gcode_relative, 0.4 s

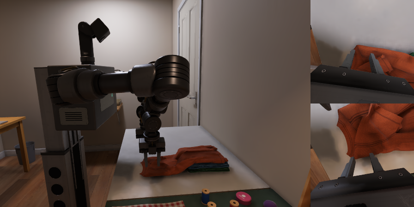R 359 -134 61, -1 14 -99, 100 9 0, 43. L 326 6 58, 3 -10 -99, 100 9 2, 44. Base. Camera 403 -848 468, -3 98 -18, 100 3 -2

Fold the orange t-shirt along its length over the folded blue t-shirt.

T1 G91 G1 X-29.6 Y-4.0 Z-26.4 A-0.9 B-1.4 C0.5 S43.4
T2 G91 G1 X-13.6 Y-7.0 Z-24.0 A-0.8 B-0.9 C0.8 S43.6
